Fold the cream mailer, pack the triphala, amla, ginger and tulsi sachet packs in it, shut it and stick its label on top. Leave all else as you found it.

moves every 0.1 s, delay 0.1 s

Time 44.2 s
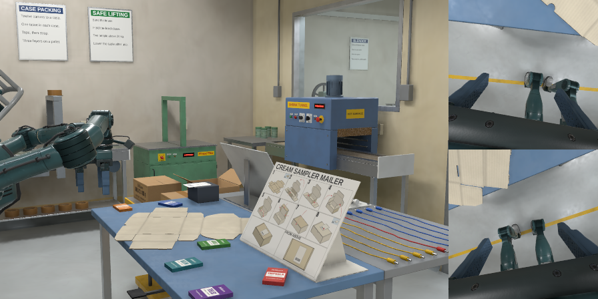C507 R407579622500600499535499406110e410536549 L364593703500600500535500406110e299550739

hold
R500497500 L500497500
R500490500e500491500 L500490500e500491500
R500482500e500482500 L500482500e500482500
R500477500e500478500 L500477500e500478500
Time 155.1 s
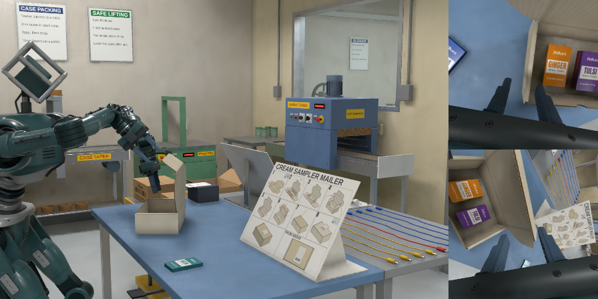C507 R434561690563578503578438497045e381534614 L433600745523597493478498403040e383529813

R494513443509496524500 L511479531498532505500
R497514444509496524500e475510471 L511480530498532504500
R508518450508496523500 L513481527499532503500
R520521459507497521500 L516482523499532502500
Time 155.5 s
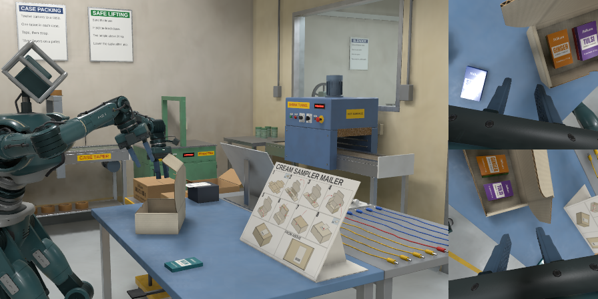C507 R433567665530594516595470497043e371539601 L437591758510598482436493423040e378531820

R534524475506498517500 L521485515499532501500e507501491
R544524490504499513497 L525487508499531498500e512500484
R544522497503500509500 L529488500498530496500e516501477
R538519500502500507500 L533491494498530494500e519501470
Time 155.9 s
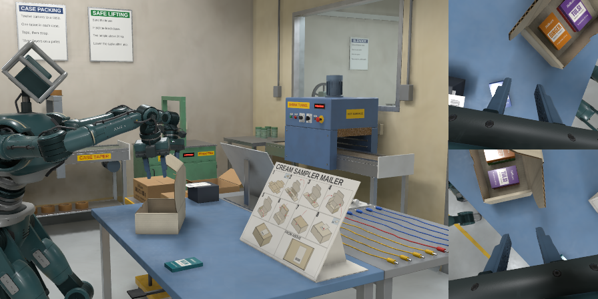C507 R449577656505597525600495498040e382542614 L447584764501597477408492462040e383532814

R524513500 L533492490498528493500
R510505501499501500496 L530493490498525494496
R503504510 L518499483499516496500
R502507523499500499496 L506506475500506498496
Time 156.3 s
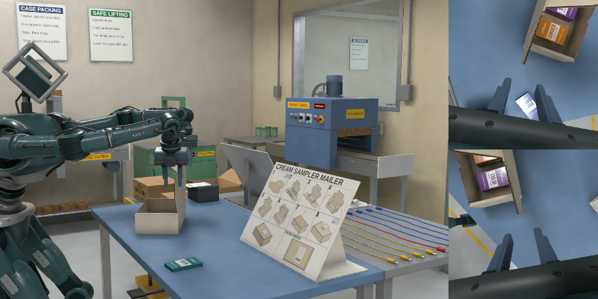C507 R458581657501597526600500497036e387542623 L460581760499597474400499500036e391534799

R502510530 L500511471500501499496
R501511530500500500496 L499511471500500499496
R501508519 L499507480500499499496
R501502507500500500496 L499503492500499500496
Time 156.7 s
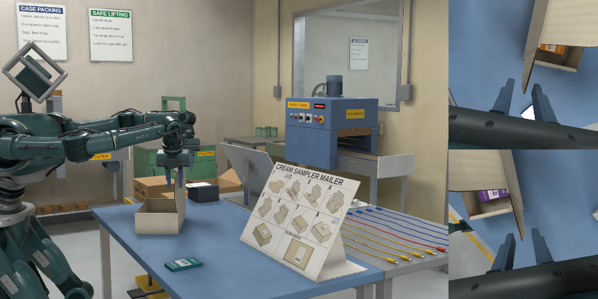C507 R458586669501597526600500498028e389545628 L460585748499597474400500503028e393536794

L500501500500500500496
R500500500500500500496 L500500501500500500496
R500500500 L500500500500500500496
R500500500500500500496 L500500500500500500496
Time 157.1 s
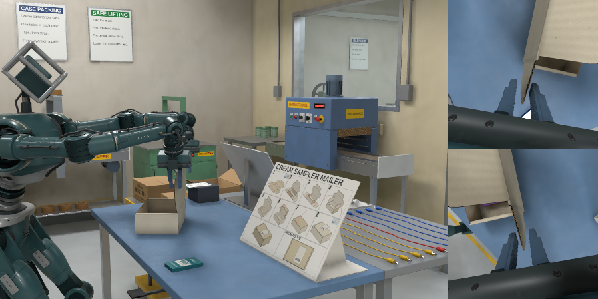C507 R458586670501597526600500498020e389545628 L460585747499597474400500502020e393536794

L500500500500500500496
R500500500500500500496 L500500500500500500496
L500500500500500500496
R500500500500500500497 L500500500500500500496
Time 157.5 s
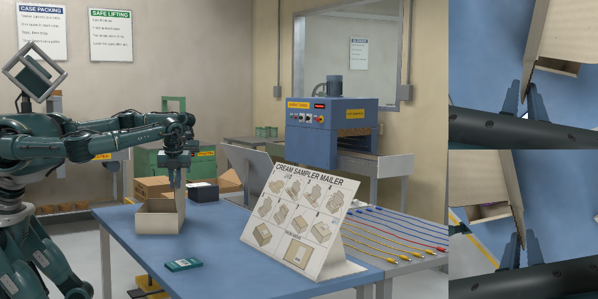C507 R458586670501597526600500498012e389545628 L460585747499597474400500503012e393536794

L500500500500500500497
R500500500500500500497 L500500500500500500497
hold
L500500500500500500497
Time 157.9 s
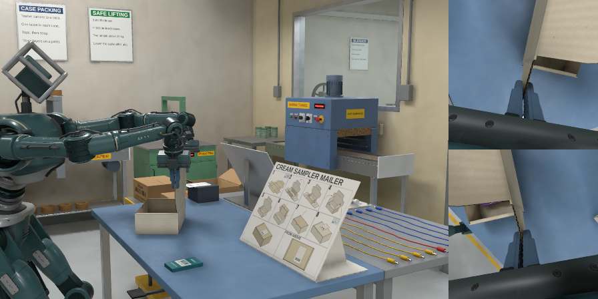C507 R458586670501597526600500498003e389545628 L460585747499597474400500503005e393536794

hold
hold
hold
R497500501500508500500 L497500500500492500500
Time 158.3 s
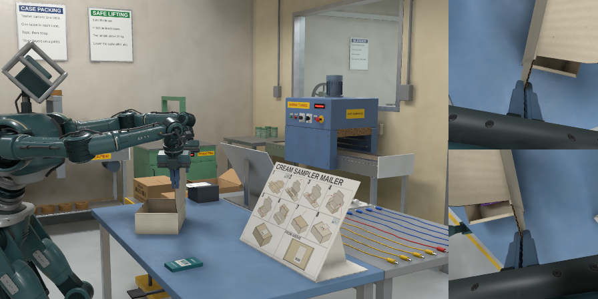C507 R458586670501597526600500498002e389545628 L460585747499597474400500503002e393536794

R494500501500517500500 L494500500500483500505e494494516
R490500502500526500500 L490500499500474499500e491491522
R488500504500533500500 L487500497500467500500e490489521
R487500506500538500500e489498481 L486500495500463501500e491487515
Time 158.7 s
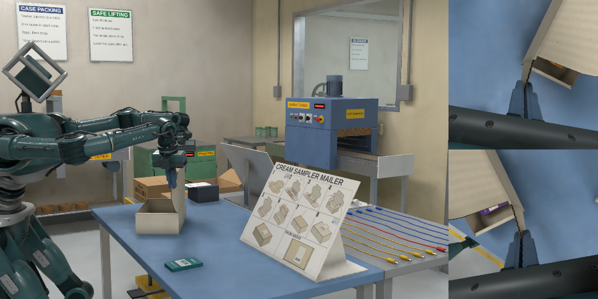C507 R454586671510597524592500462002e385546619 L456585747510597476406501466002e389533802

R488500508500540500500e492495487 L486500493500460501500e493486509
R490500511500541500500e497495495 L487500491500459501500e495486503
R491500512500542500500e501495502 L489500489500459501500e498485495
R493500513500542500500e505495508 L492501487500459501500e501485487
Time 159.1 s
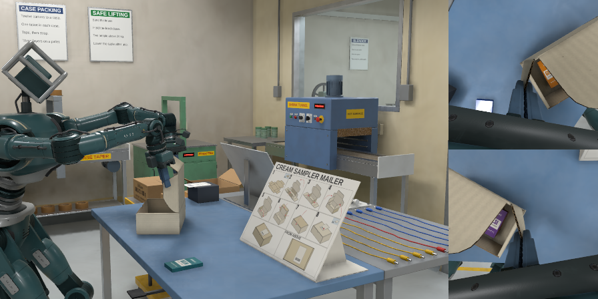C507 R449586675522597513553500415002e383544616 L451585743522596485443500418002e387526804

R495500514500541500500e508495513 L493501487500459501500e503486482
R498500513500537500500e509495516 L495500488500462501500e505488478
R499500512500532500500e508495516 L497501489500467500500
R498501508501525497500 L497502492500475498500
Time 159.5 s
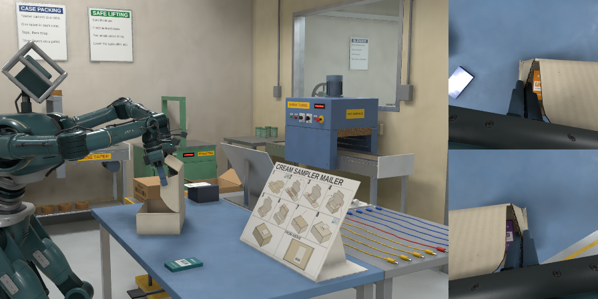C507 R447586681526597500500500400002e387541623 L449585737527596499495500400002e389521796

R495503505500517493500 L495503495499483494500
R490506503499509489500 L490507499500489489505
R486509502498504485500 L486510501501494485500
R483512501498502481500 L483514502501497482500
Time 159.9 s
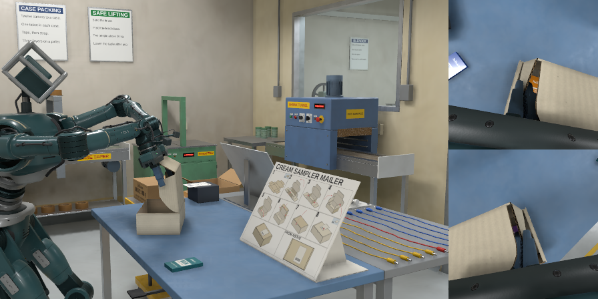C507 R444588682543590496485503401002e385543619 L445587735543590501509496400003e386518798

R483515500497501479500 L482516503501497480500
R484516500497501479500 L483519503500497480500
R486517500497501479500 L485520503499498481500
R488519500498501479500 L486522503499498481500e510516491
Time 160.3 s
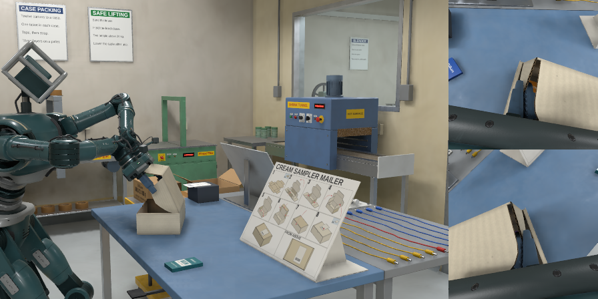C507 R436594683571570496487508401002e381549612 L438593735572569501508494400003e386519799

R489520499498501480500 L488523503498498482500e513528491
R491520499498502480500 L490523502498498483500e514544496
R493519500498502481500e502522507 L492523502498499484500e512552500
R496516499498501485500 L494520501498499487500e507548502
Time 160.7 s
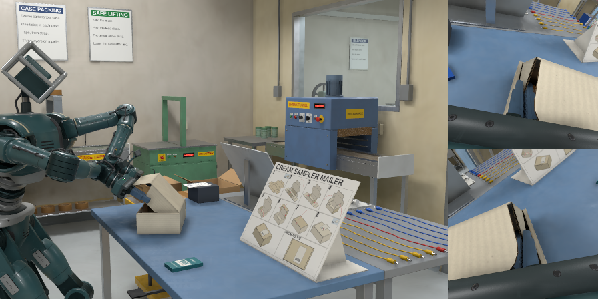C507 R432602683590544495489511401002e380559613 L434601735591542501505491401003e392535796

R498512499499501489500 L496516501498499492500e503535501
R499507499499501495500 L497510501498499498500e500520504
Le499506503
L499505501
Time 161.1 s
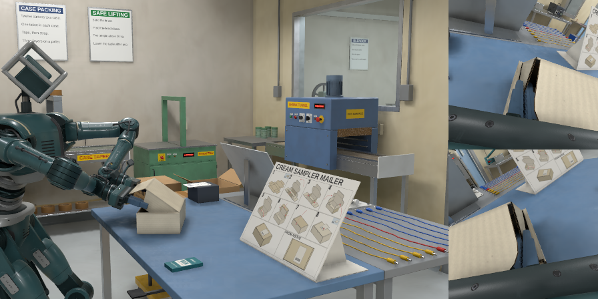C507 R431605683594534495491511401002e380563614 L433604735595531501504489401003e393545796

hold
R501501499499501501514 L499505501500499503513
R500501499497500501500 L499505502502501503500e498504506
R500500498496498500500 L500503503503502503500e497502509
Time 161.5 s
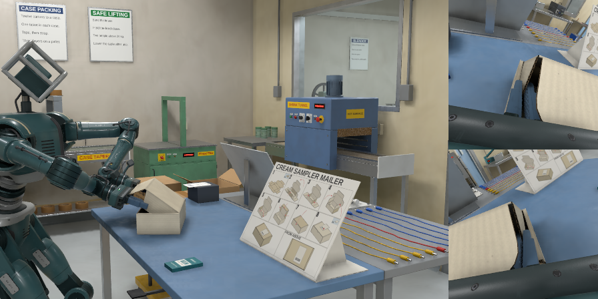C507 R431606682594534495491510401011e380563614 L433605736594533501504491400015e393546797

R500500499497498500500
R499499499499499502500 L499499500501501502500
R493497499498499508500 L493496502502502507500
R487493497497497514500 L487492506504503514503
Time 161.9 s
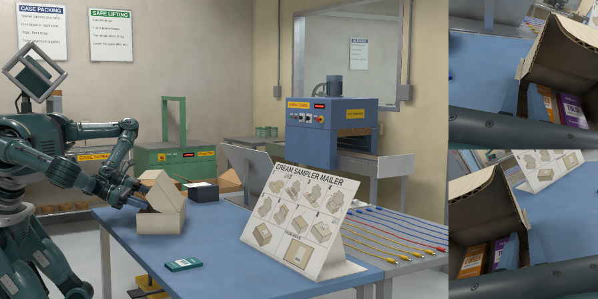C507 R430605682592539496493505400016e380561613 L431604736592538499502494400016e392544799

R484489489498494519500 L484489514504506519500
R483487478500493522503e473468464 L485488522502508521500
R487487468504491519500e456469455 L490487533498508519500
R491488460507491515500e441476452 L495487540495509516500e444488566
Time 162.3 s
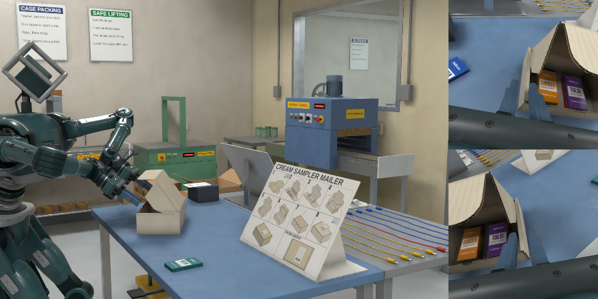C507 R423600673577563505503504400019e368549598 L425599746577563491492495400019e379531818

R493489460508492512500e439484460 L497489539493509513500e439506562
R495490467507493510500 L499490532493507510500e448514545
R498494481505496506500 L500494519496504506500e470510522
R500499493 Le491503506
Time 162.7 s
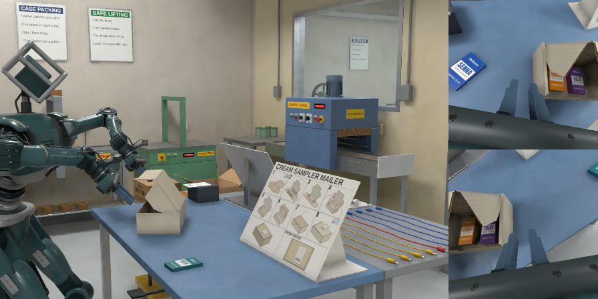C507 R421595659566572519512515402019e347544585 L424595760565572477484484403019e357534837

hold
hold
hold
hold
R501489503493493505508 L520508494494503507496
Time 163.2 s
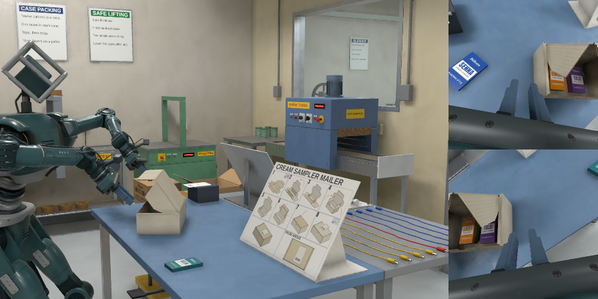C507 R421596659566573519512516402019e347544585 L424595760565573477484484403019e358534837

R502478506486485510516 L539515489488507514491
R503475508484482512500 L546517488486507515500e525504483
R502475508485483512500 L545515488487507514500e526519483
R502475509485483511508 L543514487487507513500e527533481
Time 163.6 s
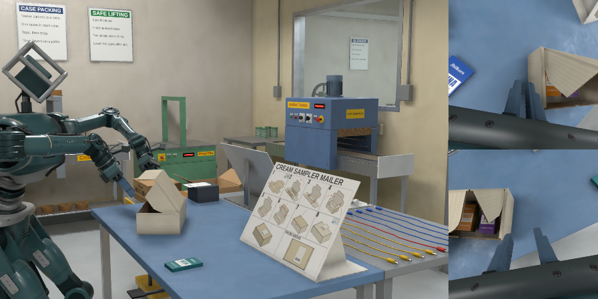C507 R422587661552584516531499405035e355535590 L440601756548578460480465408009e368537831

R503477509485482511500 L543514487486507514500e529538477
R503478510486481511508 L542515487487507514491e531537468
R504480514487480511500 L537517483488506511500e531532461
R505483517488479511508 L533519478490505509500
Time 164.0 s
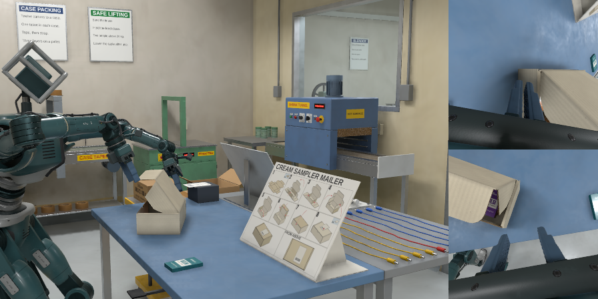C507 R423577666534594508558486419051e365526600 L458608751526576440480443420000e381553818

R508487522489476510500 L526519472494503506500
R510492528491473510507 L517521467
R512496534493471510500 L506517471499500500500
R513501538495471509507 L497512479
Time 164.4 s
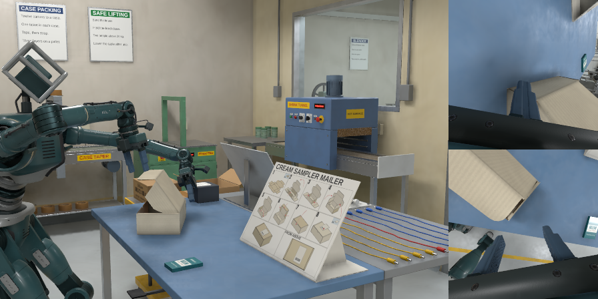C507 R427572677517599503585487450066e378522615 L468616738518572433481435426000e390561801

R514503543496471509500e527500547 L495507489500499500500
R514505546497472510500
R512506551498478509500
R508509555499487508500
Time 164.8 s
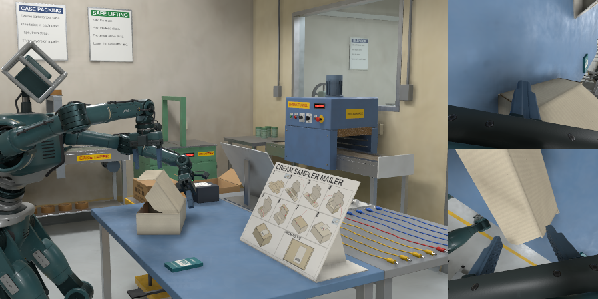C507 R432573696501600501600499491074e389524639 L467619734518572433482435426000e390562801

R505509552500494506500e512508556
R503508544500498505500e506506550
R502506528
R501502511501501500500
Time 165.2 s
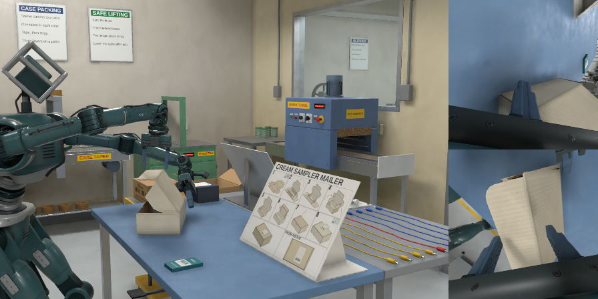C507 R434577717491600499600509500074e392527660 L467619734519572433482435426000e390562801

hold
hold
R500510500500500506500 L500500500
R500520500500500511516
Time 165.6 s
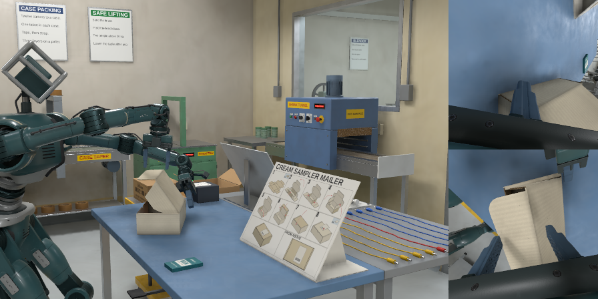C507 R434577718490600500600510499074e392529662 L467619734519572433482435426000e390562801

R500522500500500512500
R499519500501500510519
R497520500500500502500
R497522500499500494508
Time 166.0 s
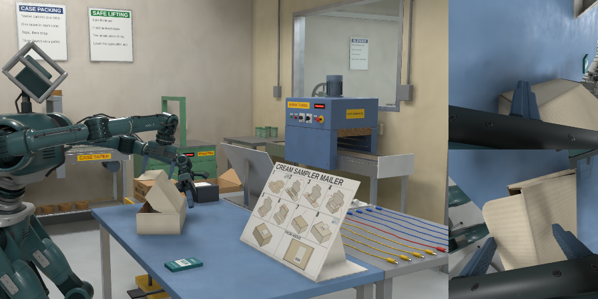C507 R434587719474597501597526499099e393536666 L467619734519572433482435426000e390562801

R498522500500500491500
R500521500500500491500e500500483
R503520500500500490500
R505518499499500490490
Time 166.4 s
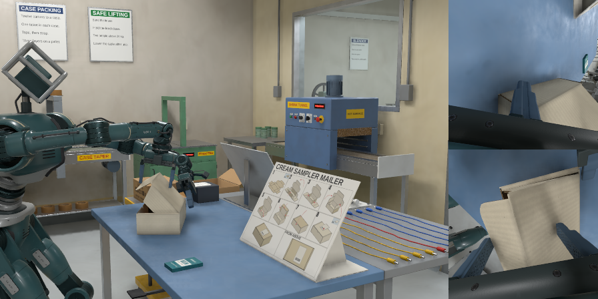C507 R433596719487599500599513499106e394537659 L467619734519572433482435426000e390562801

R506513499499500491488
R507509499500500492481
R507507499500500494500
R506506499499500495490
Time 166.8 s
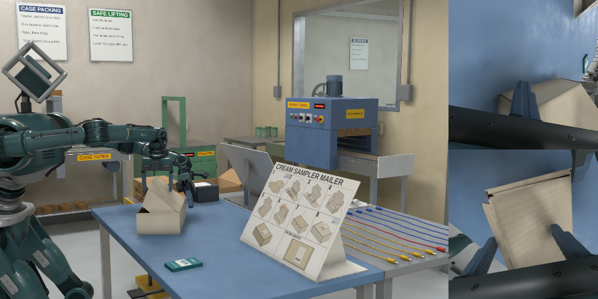C507 R435600719502600501600498499083e394537656 L467619734519572433482435426000e390562801

R505505499499500495491
R501505499500500495493
R499506499500500493500
R496507500499500492500
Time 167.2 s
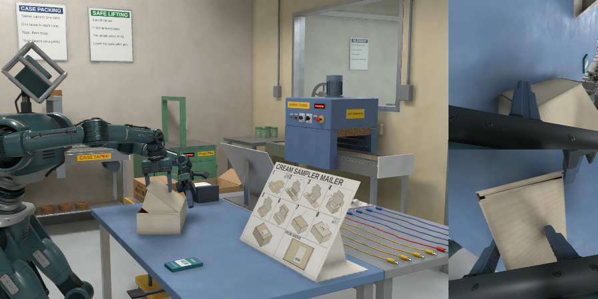C507 R437602719511599501599489499070e394536654 L467619734518572433482435426000e390562801

R495507500
R494507500500500500504
R495508500
R496508500
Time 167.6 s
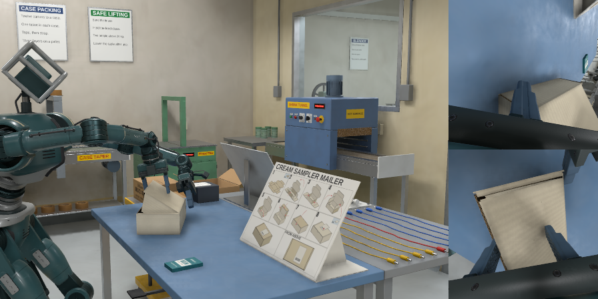C507 R435604719518598500598482499075e393536652 L467619734519572433482435426000e390562801

R497507500
hold
hold
hold
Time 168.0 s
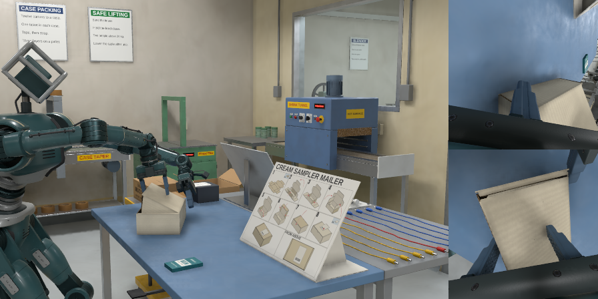C507 R434605719518598500598482499075e394536652 L467619734519572433482435426000e390562801

hold
hold
R494505500499500504511
R490507500500500505525
R489507500500500506500e500501500
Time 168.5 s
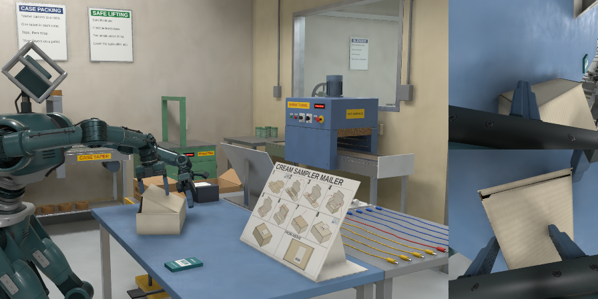C507 R432606719515599500599485499090e394536651 L467619734519572433482435426000e390562801

R489507500500500508515
R492507500500500509500
R494508500500500509500 L501499502
R495507500500500507500 L502490511
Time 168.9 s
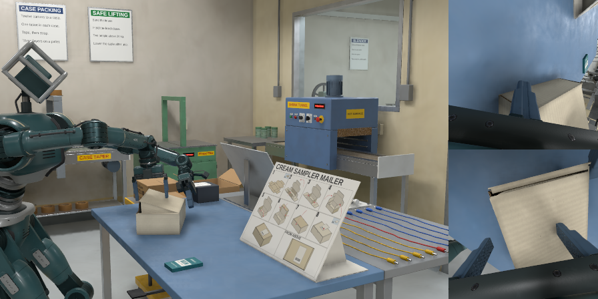C507 R429608719506600500600494499106e394538652 L467619735518572433482435426000e390562801

R496508500500500506500 L503479523501500500500
R498508500 L496473531504499500500e493478524
R499507500 L485471535507498500500e486471535
R499507500500500502500 L469474535512497500500e478466542
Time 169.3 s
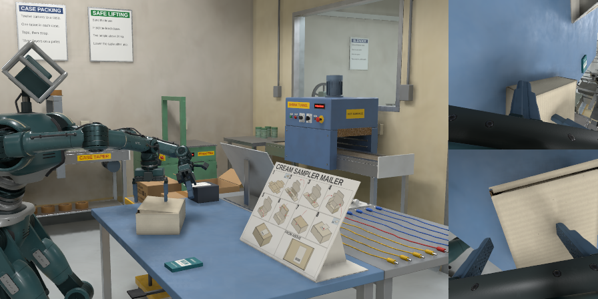C507 R428611719502600500600498499105e394540653 L464608747520575437483440422000e386553811

R499507500 L457478532516496500500e471463542
L452478530517496500500e469465537
R500503500 L451479530517496500500e468468531
L454480530517496500500
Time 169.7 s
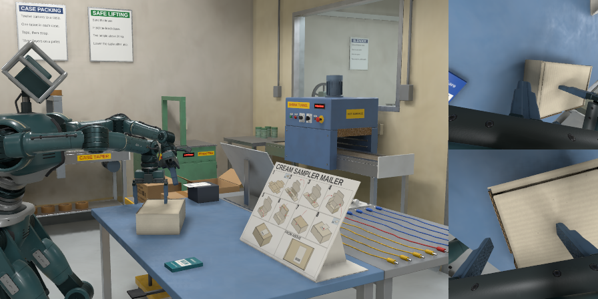C507 R428612719501600500600499499105e394541653 L444597760524588459488461409000e372538828

L459483526516496500500
R500502500 L476490516510498501500
hold
L500501500501500501500
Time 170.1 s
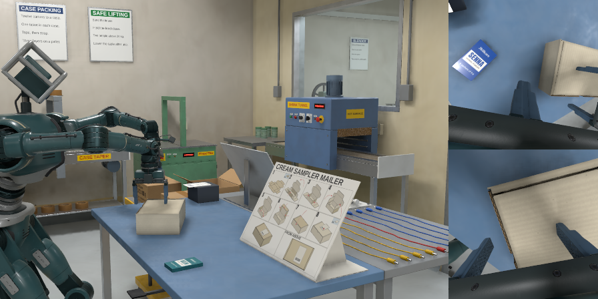C507 R428612719501600500600499499105e394541653 L432592767525593474492475404000e364533833

hold
hold
R500486500
R499469500
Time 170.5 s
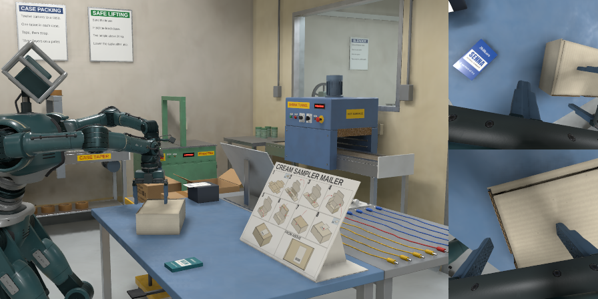C507 R428610719500600500600500499105e394540653 L433593767525593474492475403000e365533833

R499461500e498478500
R500464500
R501478500
R500493500
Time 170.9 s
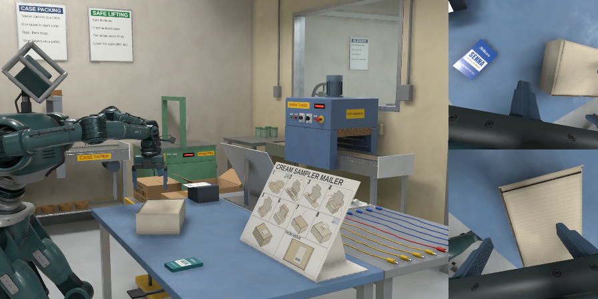C507 R428596719500600500600500499105e393533652 L432593767525593474492475403000e365533833

L500500500
hold
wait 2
B497498505
B490494517
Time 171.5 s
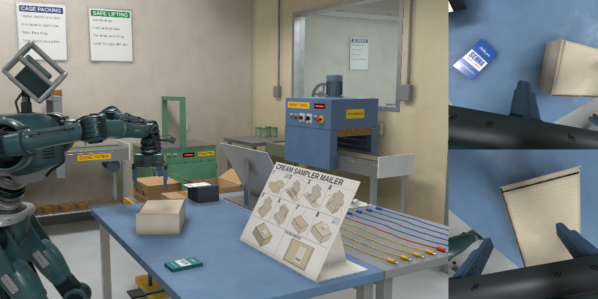C507 R427596719500600500600500499105e393533653 L432593768525593474493475403000e364533833

B481488535
B473482550
B467478559
B466477560
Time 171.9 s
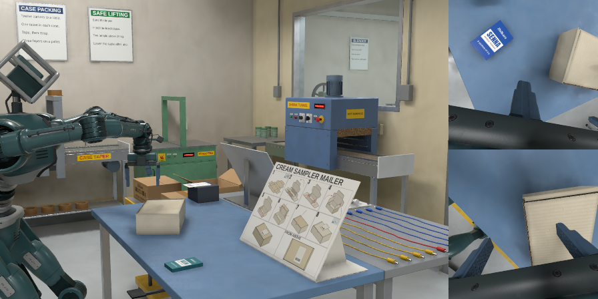C507 R414596729500600500599500513105e390533658 L412593778528593478506475403000e336533832

B469479556
B475483546
B484489530
B494496512
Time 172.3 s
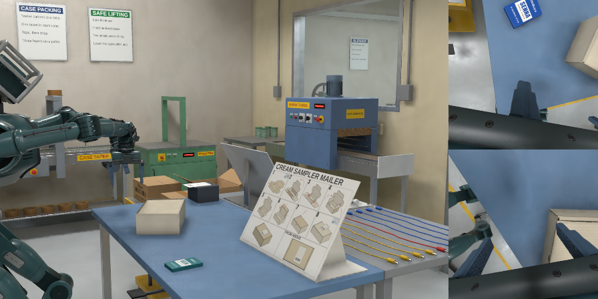C507 R400596736500600500596500527105e385533663 L390592784531593482520475405000e307533828

hold
hold
hold
hold
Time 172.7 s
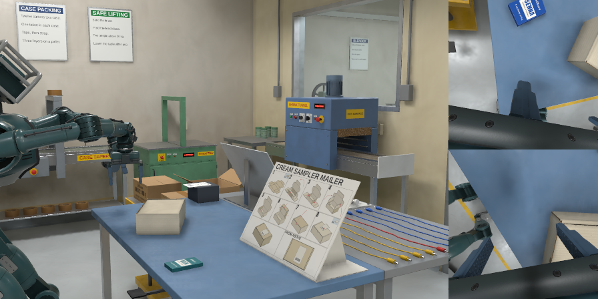C507 R400596736500600500596500527105e386533663 L391593784531593482520475405000e307533828

hold
hold
L515502504510508497510
L530504509520516495509
L536505510523519495500
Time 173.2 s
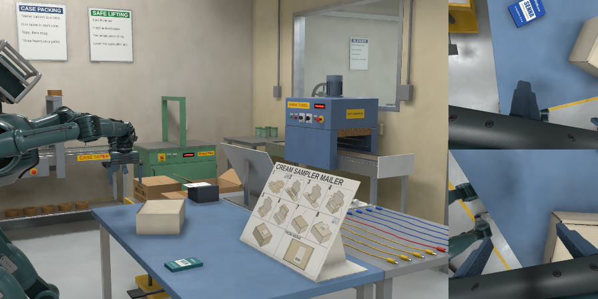C507 R400596736500600500596500527105e385533663 L395593786532594489511485402006e313532825

L536504511523519494505
L535503511524519493500e525491482
L535504510524519493504
L535503510524519494500
